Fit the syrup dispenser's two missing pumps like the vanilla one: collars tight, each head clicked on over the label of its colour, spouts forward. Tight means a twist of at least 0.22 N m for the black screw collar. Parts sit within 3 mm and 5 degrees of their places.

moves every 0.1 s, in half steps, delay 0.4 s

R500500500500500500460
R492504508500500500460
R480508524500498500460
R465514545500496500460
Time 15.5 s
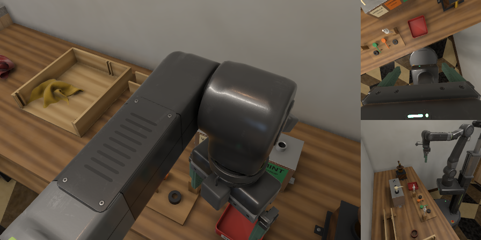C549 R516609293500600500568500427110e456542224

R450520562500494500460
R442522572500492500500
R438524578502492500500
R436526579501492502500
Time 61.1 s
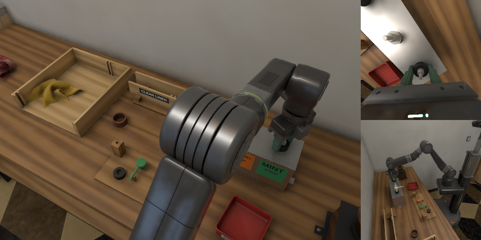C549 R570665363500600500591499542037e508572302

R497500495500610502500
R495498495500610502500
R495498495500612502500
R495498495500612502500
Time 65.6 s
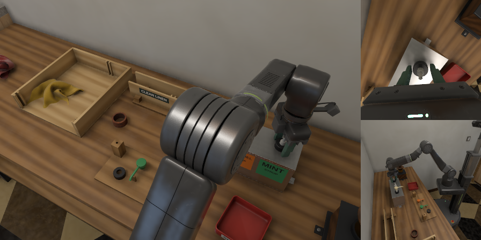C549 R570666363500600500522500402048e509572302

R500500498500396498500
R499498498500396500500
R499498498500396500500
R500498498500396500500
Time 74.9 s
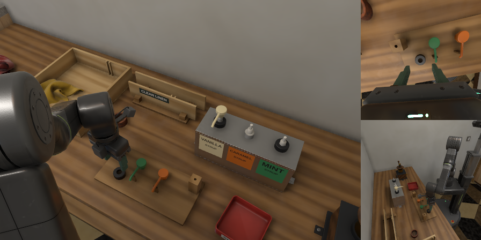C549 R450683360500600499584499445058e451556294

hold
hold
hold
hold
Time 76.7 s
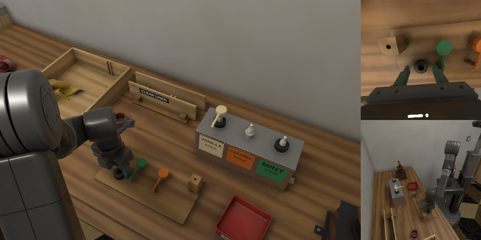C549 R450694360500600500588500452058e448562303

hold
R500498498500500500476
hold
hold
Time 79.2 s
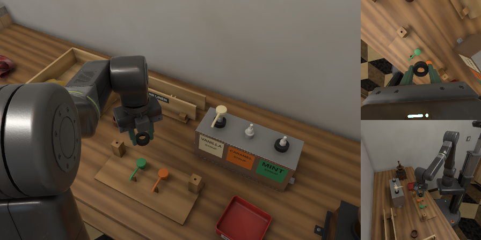C549 R475655364499600500590501545037e462550284

R602470514500442500500
R602470514500442498500
R602470512500442498500
R600472512500442500500
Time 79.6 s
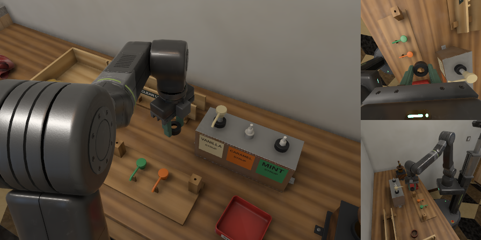C549 R497648367500600500562500579037e470551286

R600472513502442500500
R602472514502442499500
R600478512502442499500
R586504510500446498500
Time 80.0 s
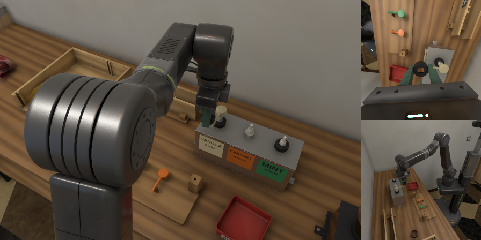C549 R520642370500600499522501597037e479554291

R568532508500452498500
R540546505500460500500
R516546500502470500500
R502534499
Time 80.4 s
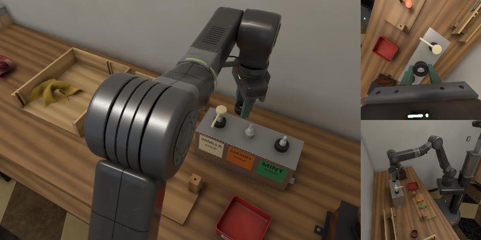C549 R542637373500600500479499598037e490560297

R501518496500496498500
R500506498
hold
hold
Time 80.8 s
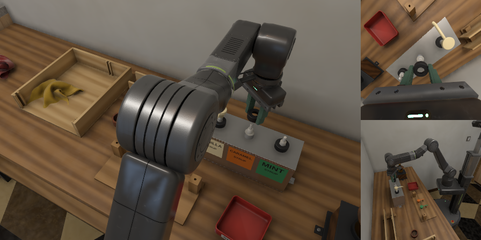C549 R549647374499600500454499589037e496566302

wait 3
R497498495
hold
R499498498
hold
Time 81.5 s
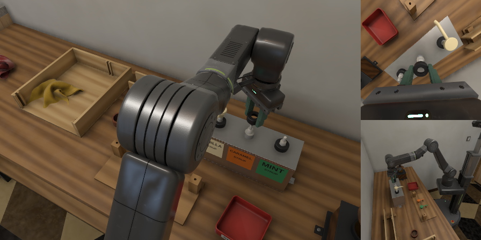C549 R550649375500600500453500588037e496566302

hold
R499514496
R501532496
R500546498
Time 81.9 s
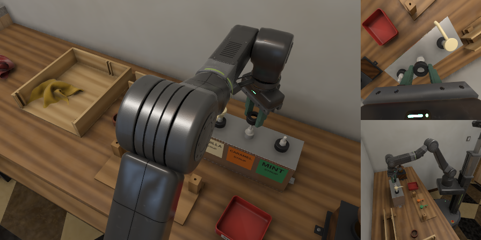C549 R549649374500600500453500589037e496566302

R500550498
R499540498
R499524498500500500500
R499516498
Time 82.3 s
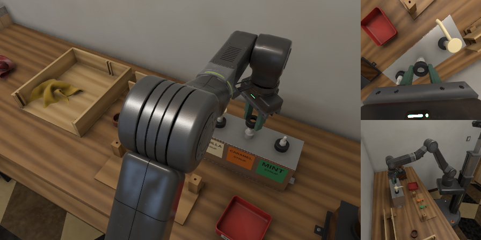C549 R549654374500600500453500588037e496566303

R500514498500508500500
R500508498500546500500
R499502498500588500500
R500500498500606500500
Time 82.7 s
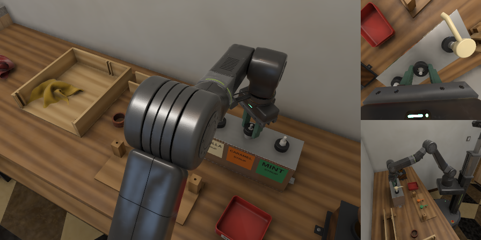C549 R549662374500600500453500589037e497569305

R500500498500610500500
R500500498500610500500
R499500498500610500500
R499500498500610500500
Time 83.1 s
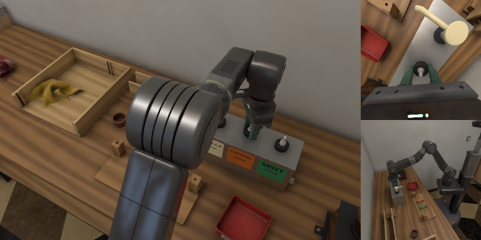C549 R549663374500600500496500600037e498569306

R499500498500610500500
R499500498500612500500
R499500498500612500500
R500500498500610500500
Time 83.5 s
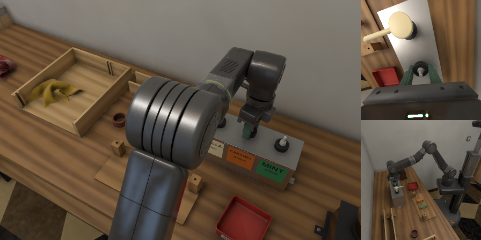C549 R549663374500600500571500570037e498569306

R500500498500610500500
R500500498500610500500
R499500498500610500500
R499500498500610500500
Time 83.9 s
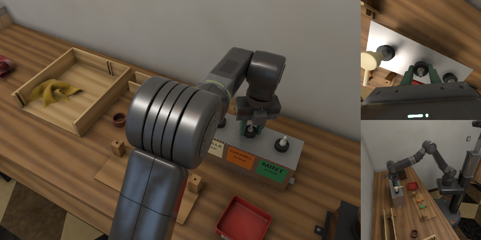C549 R549664374500600500600500493037e498569306

R499500498500610500500
R499500498500610500500
R499500498500610500500
R500500498500610500500
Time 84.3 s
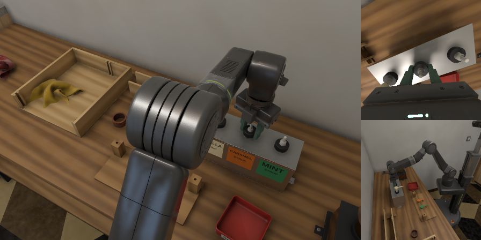C549 R549664374500600500562500422037e498569306

R500500498500612500500
R499500498500612500500
R499500498500610500500
R499500498500610500500
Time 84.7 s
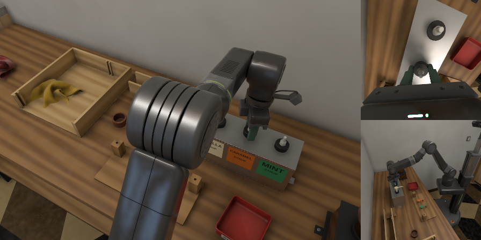C549 R549664374500600500484500401037e498569306

R499500498500602500500
R499500498500564500500
hold
R500500498500504500500
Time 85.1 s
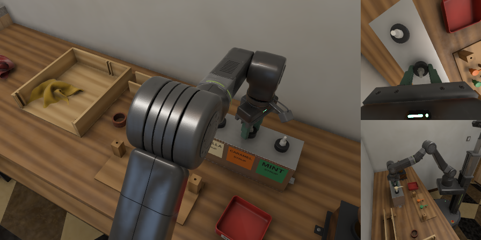C549 R549664374500600500416500446037e498569306

hold
hold
R499500498500500500511
hold
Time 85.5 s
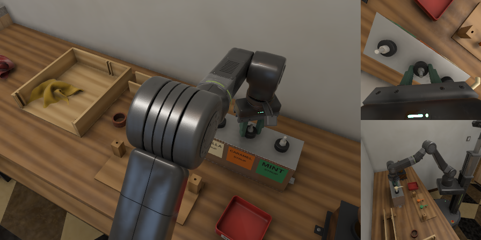C549 R549664374500600500402500482037e498569306

hold
hold
R500498498500492500500
R500498498500452500500
R500498498500412500500
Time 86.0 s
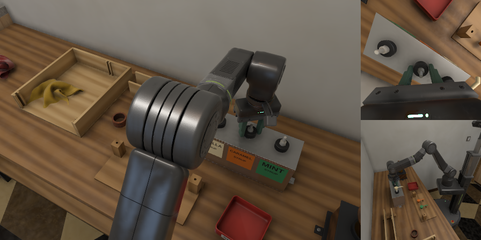C549 R549664374500600500401500483048e498569306

R500498498500394500500
R499498498502392500500
R499498498502390500500
R500498498500390500500
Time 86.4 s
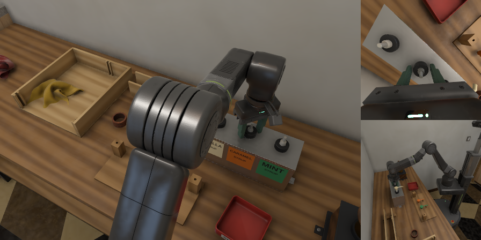C549 R549664374500600500409500459048e498570306

R500498498500390500500
R500498498500390500500
R499498496500390500500
R499498498500392500500
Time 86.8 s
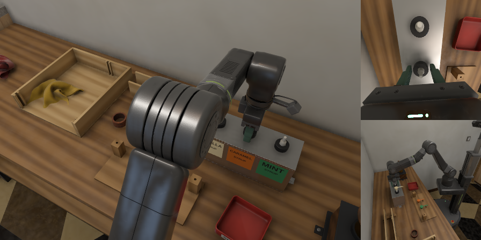C549 R549664374500600500468500405048e498569306

R499498498500392500500
R500498498500390500500
R500498498500390500500
R500498498500390500500
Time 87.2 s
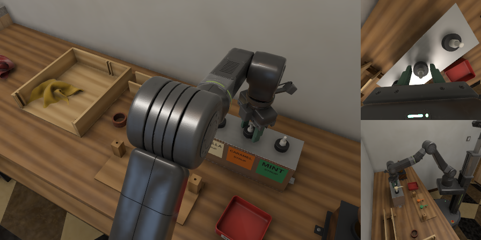C549 R549664374500600500549500413048e498570306

R499498498500390500500
R499498496502390500500
R499498496502390500500
R500498498500392500500
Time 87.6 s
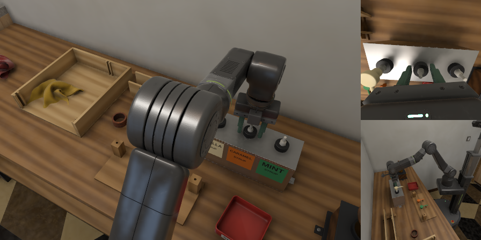C549 R549664374500600500597500477048e498570306

R500498500500392498500
R500500498500390498500
R499498496500390500500
R499498498500390500500
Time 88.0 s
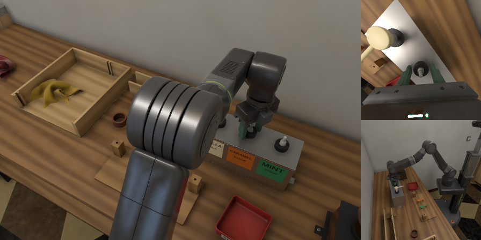C549 R549664374500600500582500557048e498569306

R500498498500390500500
R500498498500398500500
R500498498500436500500
R499498498
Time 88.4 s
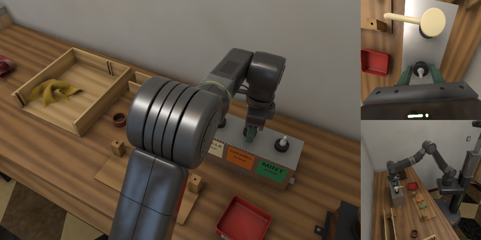C549 R549664374500600500514500599048e498570306

hold
R499498498502500500486
hold
hold
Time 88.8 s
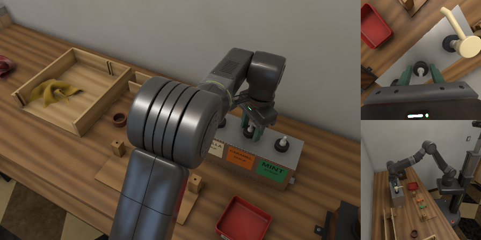C549 R549664374500600499456501590048e498570306

hold
hold
hold
R500498498500508500495
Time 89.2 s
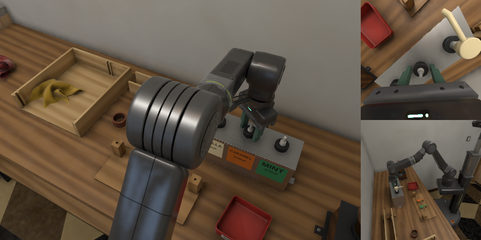C549 R549664374500600500455500590047e498569306

R500498498500548500500
R500500498500588500500
R500500498500606500500
R500500498500610500500
R500500498500610500500
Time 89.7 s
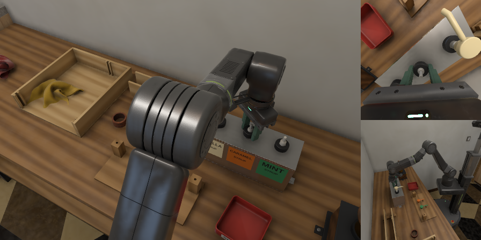C549 R549664374500600500458500591037e498569306

R500500498500610500500
R500500498500610500500
R500500498500610500500
R499500498500612500500
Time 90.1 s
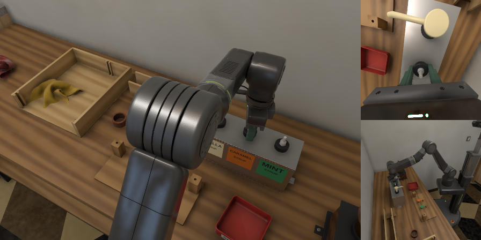C549 R549664374500600500530500595037e498569306

R499500498500612500500
R499500498500610500500
R499500498500610500500
R499500498500610500500
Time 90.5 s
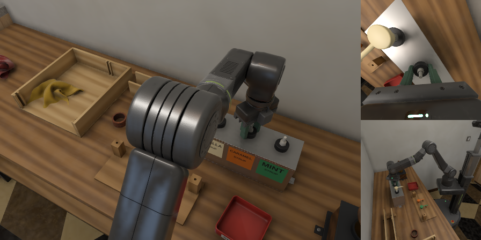C549 R549664374500600500591500542037e498570306

R499500498502610500500
R499500498502610500500
R499500498500610500500
R499500498500610500500
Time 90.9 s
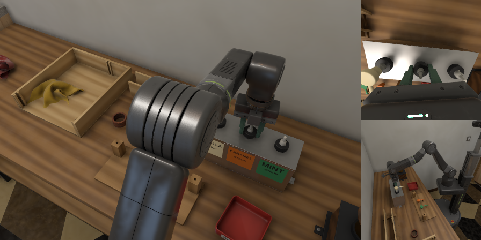C549 R549664374500600500592500460037e498570306

R499500498502610500500
R499500498502610500500
R499500498500612500500
R499500498500612500500
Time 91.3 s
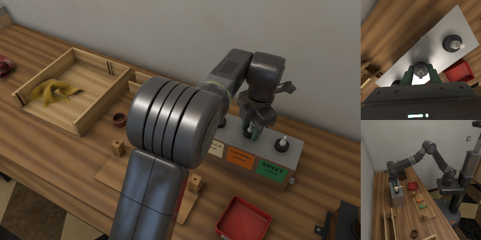C549 R549664374500600500532499405037e498570306

R499500498502610500500
R499500498502610500500
R499500498500602500500
R499498498500564500500
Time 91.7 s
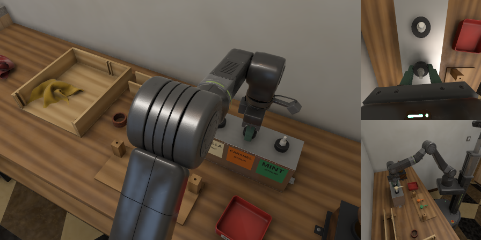C549 R549665374500600499451500413037e498570306

hold
R500498498500504500500
hold
hold
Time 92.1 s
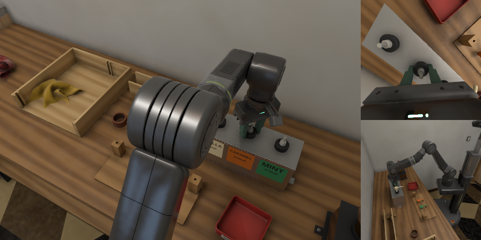C549 R549665374500600500403500475037e498570306

R499498498500500500511
hold
hold
hold
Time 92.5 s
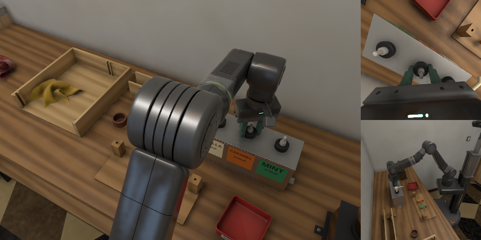C549 R549665374500600500401500485037e498570306

R500498498500492500500
R500498498500454500500
R500500498500412500500
R500498498502392500500
R499498498502390500500
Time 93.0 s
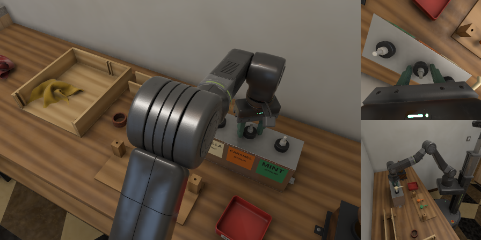C549 R549665374500600500401500485048e498570306

R499498498500390500500
R500498498500390498500
R500498498500390500500
R499498498500390500500
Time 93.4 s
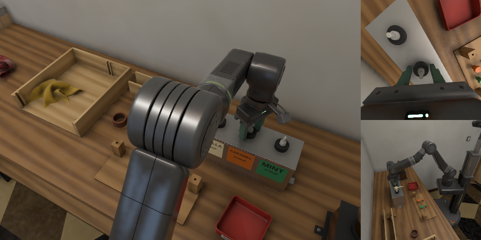C549 R549665374500600500424500435048e498570306

R499500498500390500500
R499498498500390500500
R500498498500390500500
R500498498500390500500
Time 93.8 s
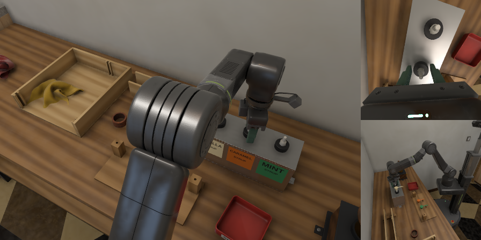C549 R549665374500600500497500400048e498570306

R500498498500390500500
R499498498500390500500
R499498496500390500500
R501498496500390500500
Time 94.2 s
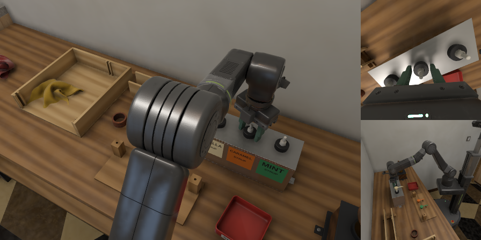C549 R549665374500600500572500431048e498570306

R500498498500390500500
R499498498500390500500
R499498498502390500500
R500498498502390500500
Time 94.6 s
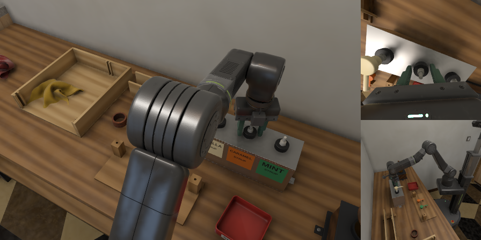C549 R549665374500600500600500507048e498570306

R500498498500390500500
R500498498500390500500
R499498498500390500500
R499498498500398498500
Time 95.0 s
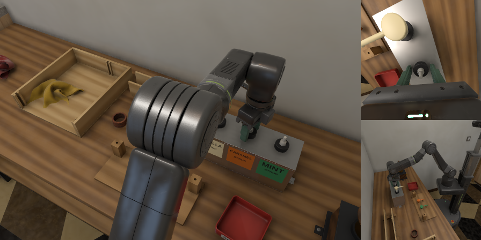C549 R549665374500600500562500579048e498570306

R499498498500436498500
R500498498500478500500
hold
R500500498502500500486
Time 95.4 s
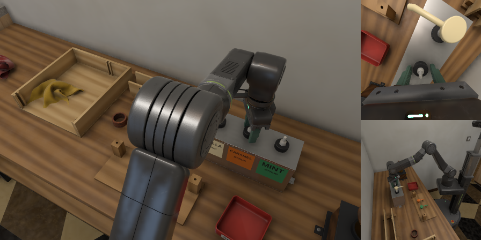C549 R549665374500600500483500599048e498570306

hold
R499498496500500500500
hold
hold
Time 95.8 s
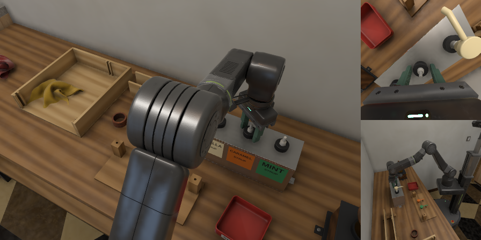C549 R549665374500600499456501590048e498570306

hold
R500498498500508500500
R500498498500546500495
R500498498500588500500
